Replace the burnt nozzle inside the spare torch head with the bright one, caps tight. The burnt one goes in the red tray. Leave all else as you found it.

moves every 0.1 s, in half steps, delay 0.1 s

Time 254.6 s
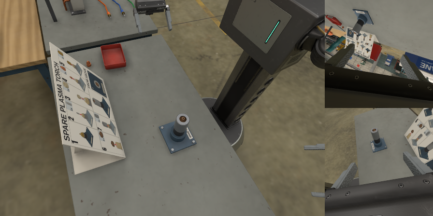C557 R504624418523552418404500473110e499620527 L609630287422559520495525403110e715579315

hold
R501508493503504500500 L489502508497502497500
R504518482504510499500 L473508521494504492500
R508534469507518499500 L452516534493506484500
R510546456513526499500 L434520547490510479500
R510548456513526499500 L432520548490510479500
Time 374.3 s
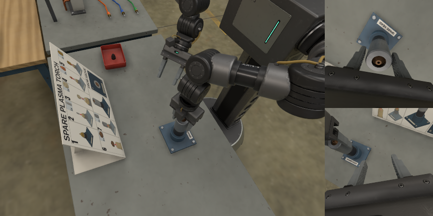C557 R516651380467577446415500553058e500578460 L531667341500600500584500445060e583577316

L501500501500390500500
L499500501500388500500e499500501
L500500500500388500500e499500501
L500498500500390500500e499500501
L501500501500390500500e500496503
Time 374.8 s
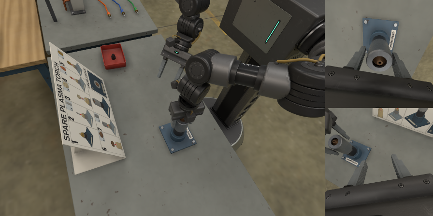C557 R516651380467578446415500553058e500579460 L531667341500600500590500544060e583577316

L500500500500388500500
L500500500500388500500e500498500
L501500499500388500500e500498500
L500500500500388500500
L501500501500390500500e501502499
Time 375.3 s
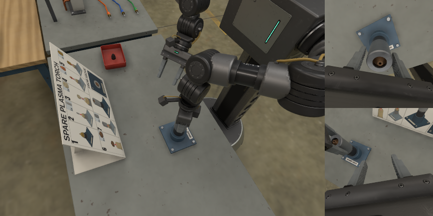C557 R516651380467577446415500553058e500579460 L531667341500600500507500600060e583578316

L500500500500396500500
L500498500500434500500e500500500
L500500500
L500500500500496500500
L501500501500500500460
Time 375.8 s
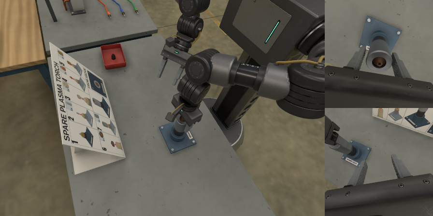C557 R516651380467578446415500553058e500579460 L531667341500600500449500586060e583578316

L500500500501500501460
L500500500501500501460
L500500500500500500460
L501500499499500499490
L501500499500500500490
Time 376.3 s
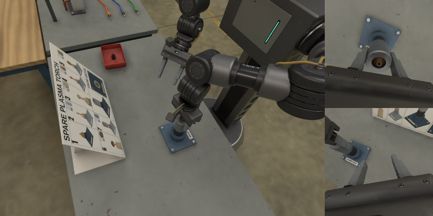C557 R516651380467578446415500553058e500579460 L531667341500600500449499586050e583578316

L501500499500500500490
hold
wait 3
L501500499500546500500
L501500499500594500500e499480510
L501500499500610500500
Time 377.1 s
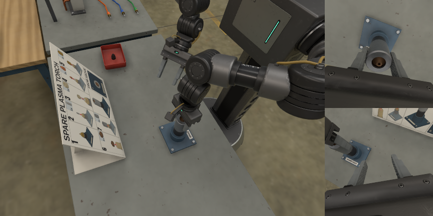C557 R516651380467577446415500553058e500579460 L531667341500600500470500595050e583576316

L501500499500612500500
L501500499500612500500e499476513
L501500499500614500500
L501500499500612500500
L500500497500612500500
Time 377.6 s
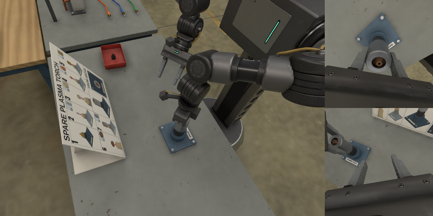C557 R516651380467577446415500553058e500579460 L531667342500600501567500574050e582571319

L501500496499612501500
L500500497499610501500
L500500497499612501500e500498500
L499500496499614501500
L499500496500614500500e501500499
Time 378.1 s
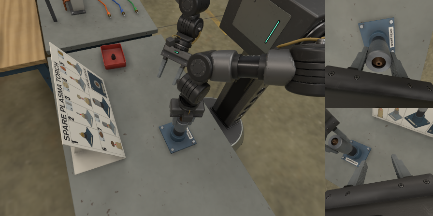C557 R516651380467577446415500553058e500578460 L531667342500600500598500480050e582568321

L499500496500610500500e500504497
L499500496500610500500
L497500497500612500500e500500500
L497500497500612500500
L497500497500612500500e501502499
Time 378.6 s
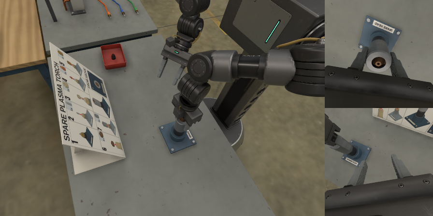C557 R516651380467577446415500553058e500579460 L531668342500600500532500405050e582568321

L497500497500612500500
L497500497500612500500e500504497
L497500500500612500500
L497500500500610500500e501500499
L497500500500612500500
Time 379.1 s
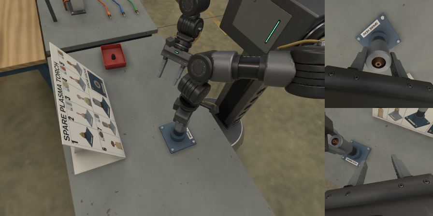C557 R516651380467577446415500553058e500579460 L531668341500600500434500425050e582569321

L497500500500610500500e500504497
L499500501500612500500
L499500501500612500500
L499500501500612500500
L500500500500602500510
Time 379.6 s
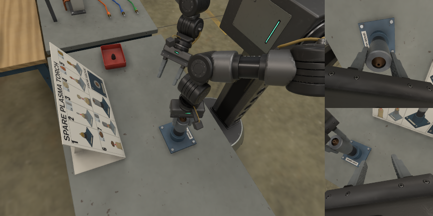C557 R516651380467578446415500553058e500578460 L531668341500600500400500509050e582567322

L500500500500564500500
L500500500500524500500
hold
L500498500500492500500
L500498500500452500500
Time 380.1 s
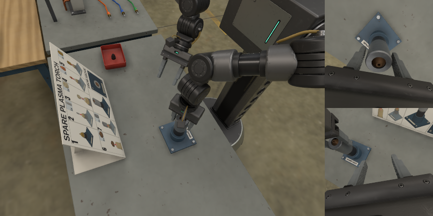C557 R516651380467578446415500553058e500579460 L531668341500600500417500555060e582565323

L500500500500412500500
L501500499500392500500
L501500499500388500500
L500500500500388500500
L501502501500388500500e500518492
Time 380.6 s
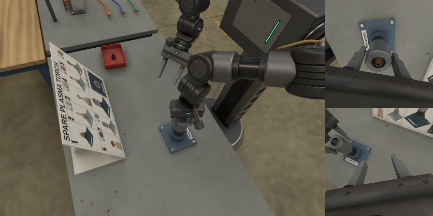C557 R516651380467578446415500553058e500579460 L531668341500600500404500473060e582571319

L501500501500390500500
L500500500500390500500
L500500500500388500500
L500500500500390500500
L500500500500388500500
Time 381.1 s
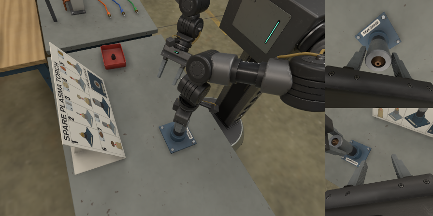C557 R516651380467578446415500553058e500579460 L531668341500600500475500403060e583576316

L500500500500390500500e499506499
L501500501500390500500e499498501
L501498501500390500500e499498501
L500500500500390500500e500494503
L500500500500390500500
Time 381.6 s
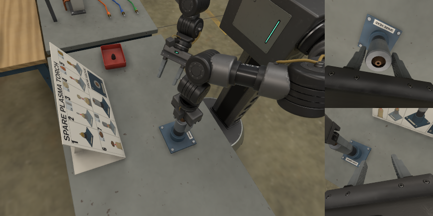C557 R516651380467577446415500553058e500578460 L531668341500600500563500422060e583577316

L501500501500388500500e499500501
L500500500500388500500
L499498501500388500500e500494503
L500500500500388500500e500494503
L500498500500390500500
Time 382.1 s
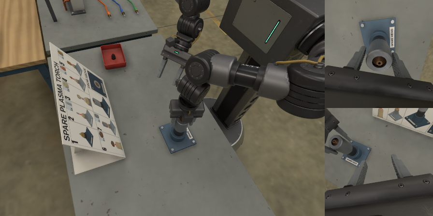C557 R516651380467578446415500553058e500579460 L531668341500600500597500525060e582577316

L501500501500390500500e501500499
L500500500500388500500
L500500500500388500500e500498500
L500500500500390500500e500498500
L501500501500388500500
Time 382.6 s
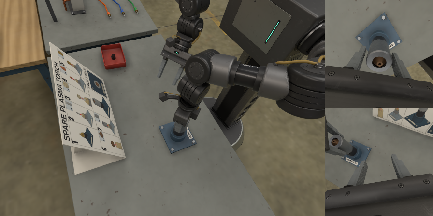C557 R516651380467578446415500553058e500578460 L531668341500600500527500596060e582577316

L501500501500388500500e501508496
L501500499500396500500e501496501
L500500500500436500500
hold
hold
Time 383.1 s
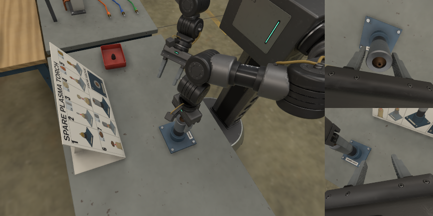C557 R516651380467578446415500553058e500579460 L531668341500600500449500586060e582578316

L500500500501500501460
L500500500500500500460
L500498500500500500460
L500498500500500500460
L500498500500500500490
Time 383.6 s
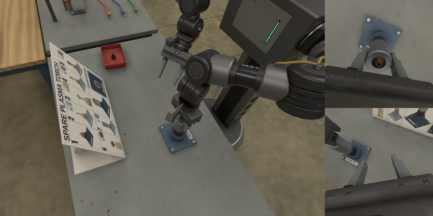C557 R516651380467578446415500553058e500579460 L531668341500600500449500586051e583578316

L500498500500500500490
L500498500500500500490
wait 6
L501498499
hold
hold
L501498499500546500500
L501498499500594500500e500478508
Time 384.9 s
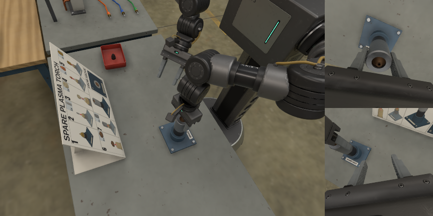C557 R515651380467578446415500553058e500579460 L531668341500600500460500592051e583578316

L501498499500612500500
L501498499500610500500
L501498499500612500500e500476511
L500498497500614500500
L500498497500612500500
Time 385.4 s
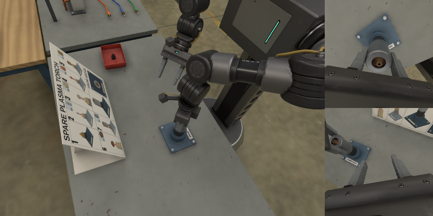C557 R516651380467577446415500553058e500579460 L531668342500600500559500581051e582572319

L500498497500612500500e499474516
L501498496500614500500e499484510
L501498496500610500500
L501498496500612500500e500498500
L499498496500612500500
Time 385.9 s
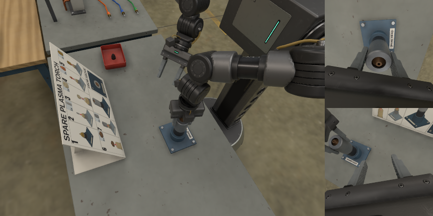C557 R515651380467577446415500553058e500579460 L531668342500600500600500500051e582569321

L499498496500610500500e500502500
L499498496500612500500
L499498496500612500500e501500499
L499498496500610500500e500502497
L499498496500612500500e500504497
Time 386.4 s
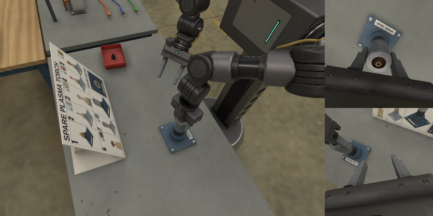C557 R516651380467577446415500553058e500578460 L531668342500600500542500409051e582569321

L499498496500612500500
L497498497500610500500e501500499
L497498497500610500500
L497498497500610500500e501496501
L499498499500612500500e503500497
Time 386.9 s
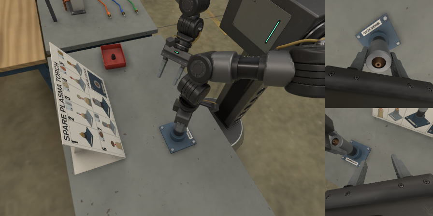C557 R516651380467577446415500553058e500579460 L531668341500600500451500413051e582569321

L499498499500612500500
L499498499500610500500e501500499
L499498499500610500500
L499498499500612500500e501504496
L499498499500612500500
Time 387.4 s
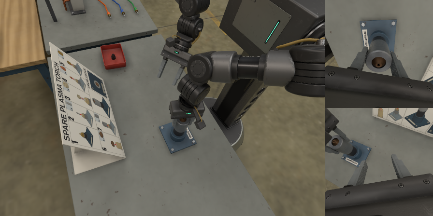C557 R516651380467577446415500553058e500579460 L531668341500600500400500509051e582569321

L500498500500604500510
L500498500500564500509
L500498500500522500500
hold
L501500499500494500500
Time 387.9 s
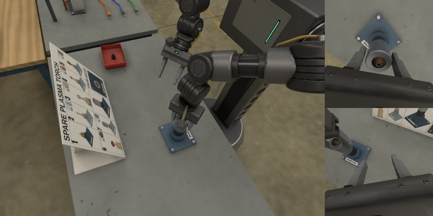C557 R516651380467578446415500553058e500579460 L531668341500600500417500555060e582567322

L500500500500458500500
L500500500500420500500
L500500500500402500500
L500500500500400500500
L501500501500398500500
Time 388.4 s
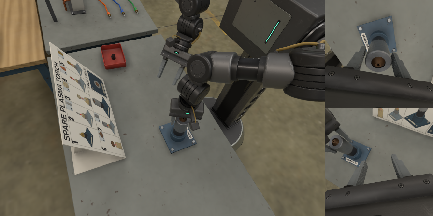C557 R516651380467578446415500553058e500579460 L531668341500600500400500490060e582571319

L501500501500400500500
L500500500500400500500
L500500500500402500500
L500500500500400500500e501514493
L500500500499400501500
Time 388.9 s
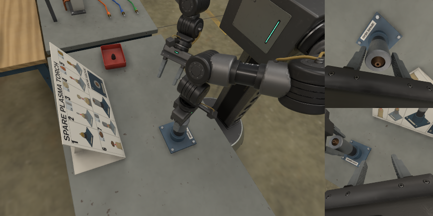C557 R516651380467578446415500553058e500579460 L531668341500600500448500414060e582576317

L500500500500400500500e500512494
L501500501500400500500e500498500
L500498500500400500500
L501498501500408500500e500502500
L500500500500440500500
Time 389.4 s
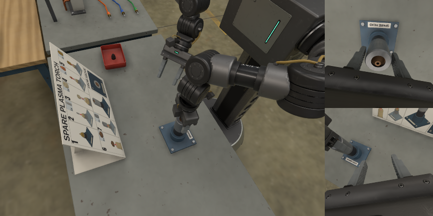C557 R516651380467578446415500553058e500579460 L531668341500600500537500407060e583578316

hold
hold
L500500500500500500460
L500500500500500500460
L501500501500500500460
L501498501500502500460
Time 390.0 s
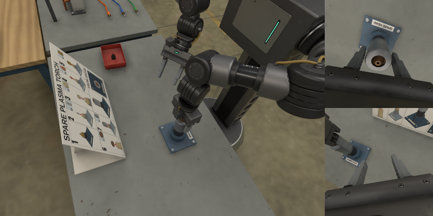C557 R516651380467578446415500553058e500579460 L531668341500600500546500411053e583578316

L501498499500500500490
L501498499500500500490
L501498499500508500490
L501500499500544500500
L501500499500582500500
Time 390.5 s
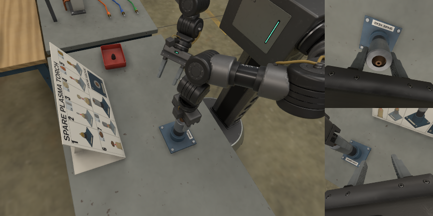C557 R515651380467578446415500553058e500579460 L531668341500600500540500408050e582578316

L501500499500600500500e500474511
L503500497500602500500
L503500497500604500500
L503500497500604500500
L501500496500604500500
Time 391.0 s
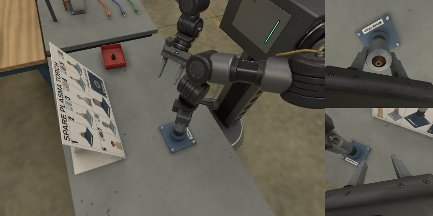C557 R515651380467577446415500553058e500579460 L531668342500600500451500413050e582572319

L501500496500604500500
L501500496499604501500
L501500496500602500500e501492501
L500500494500596500500
L500500494500586500500
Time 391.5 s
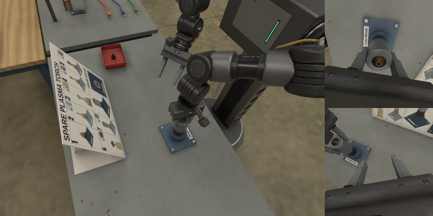C557 R516651380467577446415500553058e500578460 L531668342500600500401500487051e582569321

L500500497500566500500
L500498503500546500500
L501498501500528500500
L501498501
hold
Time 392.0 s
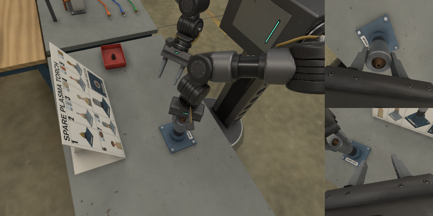C557 R516651380467578446415500553058e500579460 L531668341500600500404500528051e582567322

hold
L501498501500504500516
hold
hold
L500500500
L500488500
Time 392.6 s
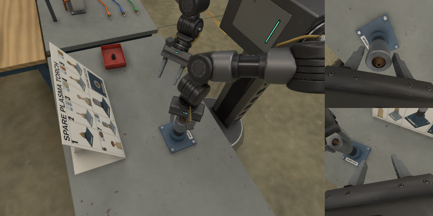C557 R516651380467577446415500553058e500578460 L531668341500600500405500530067e582567322

L500466500
L500438497
L501416496500498500500
L503414475500490500514
L501430439500478500500
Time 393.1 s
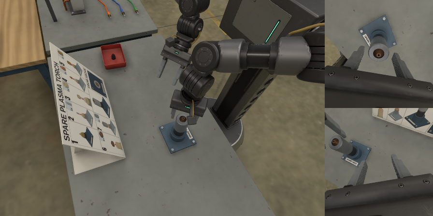C557 R516651380467578446415500553058e500579460 L531653340500600500404500529067e587557323

L501448414500468500527
L503462404500464500500
L503472412500468500518
L501478434500476500500
L501486462499486499500
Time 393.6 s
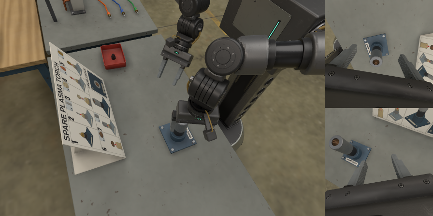C557 R516651380467578446415500553058e500579460 L532642318499600501400499501100e594554318

L500494486499494499500
hold
hold
L501500499
hold
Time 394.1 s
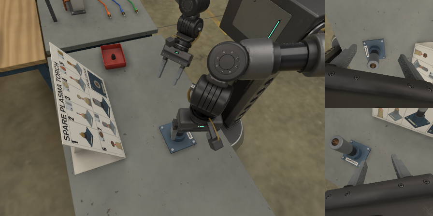C557 R516651380467578446415500553058e500578460 L532640315500600500400500497100e593554319

hold
hold
L500502500
hold
hold
hold
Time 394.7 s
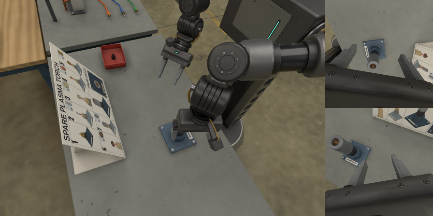C557 R516651380467578446415500553058e500578460 L532641315500600500400500497100e594555318

hold
hold
hold
hold
hold
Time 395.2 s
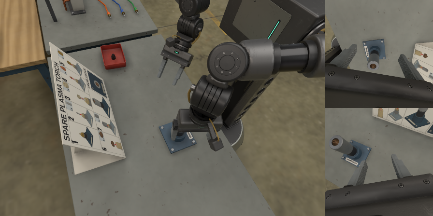C557 R516651380467578446415500553058e500578460 L532641315500600500400500497100e594555318

hold
hold
hold
hold
hold
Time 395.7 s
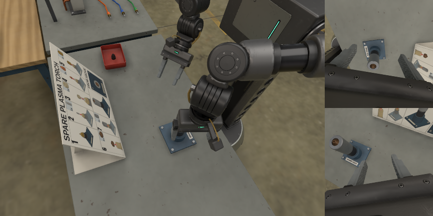C557 R516651380467578446415500553058e500578460 L532641315500600500400500497100e594555318

done
